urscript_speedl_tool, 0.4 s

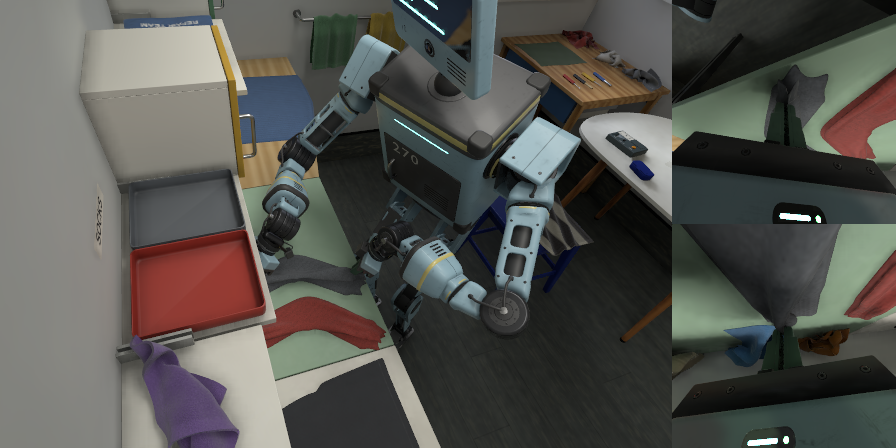R -176 967 616, -55 72 -42, 61 0 -80, 3. L 152 961 672, -36 92 13, -31 1 -95, 3. Base. Camera 1012, 7 75 66, 100 -10 0

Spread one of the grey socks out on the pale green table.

speedl(in_tool([0.017, 0.023, 0.054, -0.01, 0.06, 0.01]), a=5) # right
rq_move(255) # right
speedl(in_tool([0.032, 0.032, 0.053, 0.02, -0.17, 0.08]), a=5) # left
rq_move(255) # left
set_base([0.000, 0.000, 0.000])
